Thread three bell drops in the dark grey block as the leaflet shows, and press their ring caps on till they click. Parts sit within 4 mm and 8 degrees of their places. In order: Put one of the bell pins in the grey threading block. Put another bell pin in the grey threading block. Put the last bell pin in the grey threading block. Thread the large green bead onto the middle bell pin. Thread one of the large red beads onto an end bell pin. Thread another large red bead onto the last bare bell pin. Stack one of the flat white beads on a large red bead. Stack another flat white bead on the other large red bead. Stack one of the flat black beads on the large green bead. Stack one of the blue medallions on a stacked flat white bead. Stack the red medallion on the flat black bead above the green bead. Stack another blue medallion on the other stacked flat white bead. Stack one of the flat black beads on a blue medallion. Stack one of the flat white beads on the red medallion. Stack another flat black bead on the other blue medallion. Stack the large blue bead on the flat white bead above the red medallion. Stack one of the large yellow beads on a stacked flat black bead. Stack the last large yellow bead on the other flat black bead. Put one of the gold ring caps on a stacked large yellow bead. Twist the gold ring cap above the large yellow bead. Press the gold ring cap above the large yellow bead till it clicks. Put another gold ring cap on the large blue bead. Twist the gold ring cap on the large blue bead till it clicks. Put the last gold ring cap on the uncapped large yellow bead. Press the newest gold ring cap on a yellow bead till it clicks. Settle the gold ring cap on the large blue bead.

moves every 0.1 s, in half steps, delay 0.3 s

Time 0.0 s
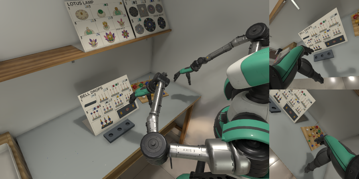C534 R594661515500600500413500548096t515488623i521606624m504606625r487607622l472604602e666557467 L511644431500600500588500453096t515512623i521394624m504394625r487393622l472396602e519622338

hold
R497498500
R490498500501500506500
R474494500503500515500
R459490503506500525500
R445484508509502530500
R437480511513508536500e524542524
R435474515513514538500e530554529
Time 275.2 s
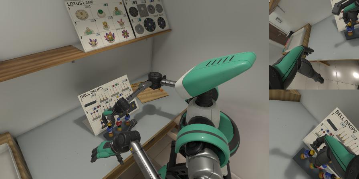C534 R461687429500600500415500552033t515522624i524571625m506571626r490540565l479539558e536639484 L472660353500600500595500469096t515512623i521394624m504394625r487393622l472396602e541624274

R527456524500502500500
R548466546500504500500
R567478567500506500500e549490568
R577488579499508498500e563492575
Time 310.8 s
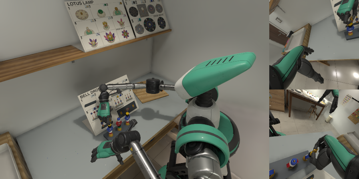C534 R463684429517599497498497400002t518533606i518557607m506545562r490543556l478542551e532644474 L472660353500600500595500469096t515512623i521394624m504394625r487393622l472396602e541625274

R497506500
R500500500
R501498502
hold
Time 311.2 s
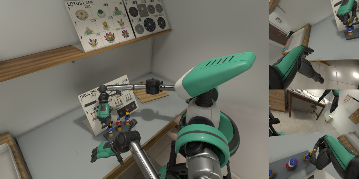C534 R462686428517598497498497400002t518533606i518557607m506545562r490543556l478542551e531644473 L472660353500600500595500469096t515512623i521394624m504394625r487393622l472396602e541625274

hold
hold
hold
R500488500
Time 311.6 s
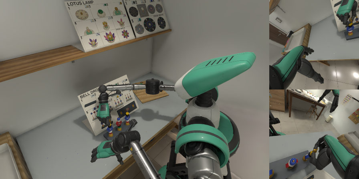C534 R462686428517598497498497400002t518533606i519557607m506545562r490543556l478542551e531644473 L472660353500600500595500469096t515512623i521394624m504394625r487393622l472396602e541625274

R497476500
R494474500
R493480501
R496488501
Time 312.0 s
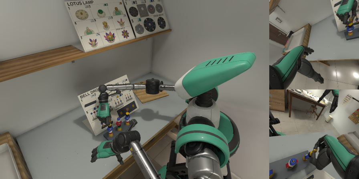C534 R462684428517599497498497400002t518533606i518557607m506545562r490543556l478542551e531644473 L472660353500600500595500469096t515512623i521394624m504394625r487393622l472396602e541625274

hold
hold
hold
hold
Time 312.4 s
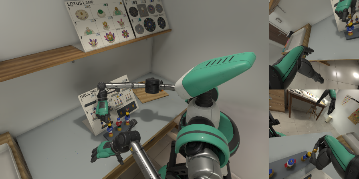C534 R461681428517599497498497400002t518533606i518557607m506545562r490543556l478542551e530641471 L472660353500600500595500469096t515512623i521394624m504394625r487393622l472396602e541625274

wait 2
R501502502
R504506502
R504510502
R504510502
R504510502
R503510500
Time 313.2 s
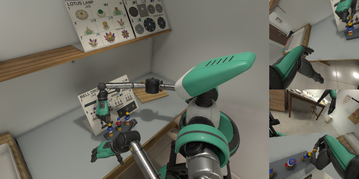C534 R461682429517599497498497400002t518533606i518557607m506545562r490543556l478542551e530642471 L472660353500600500595500469096t515512623i521394624m504394625r487393622l472396602e541625274

R502510499
R500508497
R499506496
R497506497
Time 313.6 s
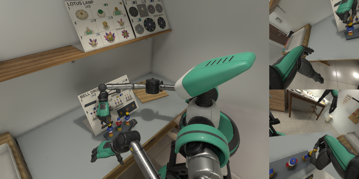C534 R462684429517599497498497400002t518533606i518557607m506545562r490543556l478542551e531643472 L472660353500600500595500469096t515512623i521394624m504394625r487393622l472396602e541625274

R499506498
R499506498
R502506499t499504498i501495497
R501508502
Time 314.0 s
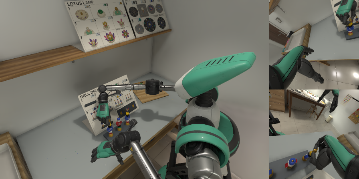C534 R461685428517599497498497400002t518533606i518557607m506545562r490543556l478542551e531644472 L472660353500600500595500469096t515512623i521394624m504394625r487393622l472396602e541625274

R501506502
hold
hold
hold
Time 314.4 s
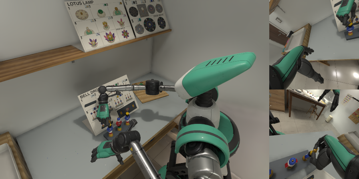C534 R461687428517599497498497400002t518534606i518557607m506545562r490543556l478542551e531645471 L472660353500600500595500469096t515512623i521394624m504394625r487393622l472396602e541625274

Rt500502499i501497499
Rt500499500i500501500
hold
Rt500498500i499502499
Rt500497500i500502500
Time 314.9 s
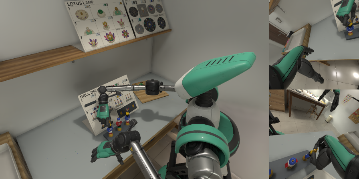C534 R461687428517599497498497400002t518534606i519558608m506545562r490543556l478542551e531645471 L472660353500600500595500469096t515512623i521394624m504394625r487393622l472396602e541625274

Rt500496500i500503500
Rt499494500i499507500m500499505r500499502l500500502
Rt500497500i499506500m500498507r500498506l501498505
Rm500499509r500498504l501497505
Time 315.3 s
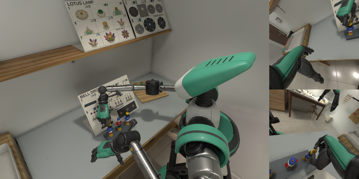C534 R461687428517599497498497400007t518531606i518560607m506545562r490543556l478542551e531645472 L472660353500600500595500469096t515512623i521394624m504394625r487393622l472396602e541625274

Rm500500506r500498507l501498505
R500490500m500501505l500500503
R500474500r500499504l500500503
R500460500r500500502
